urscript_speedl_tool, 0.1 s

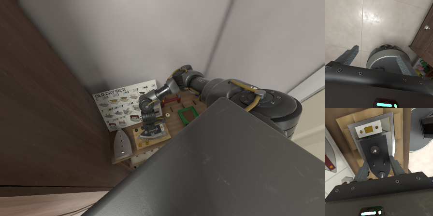R -77 752 330, 0 100 0, 34 0 -94, 58. L -277 1039 -445, 0 100 0, -32 0 95, 110. Base. Head -40 55. Camera 1608, 0 82 57, 100 0 0

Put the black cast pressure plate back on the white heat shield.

speedl(in_tool([0.003, -0.006, 0.029, 0.00, 0.00, 0.00]), a=5) # right
rq_move(148) # right
speedl(in_tool([0.000, 0.000, 0.000, 0.00, 0.00, 0.00]), a=5) # left
rq_move(0) # left
set_base([0.000, 0.000, 0.00])
set_head([0.00, 0.00])
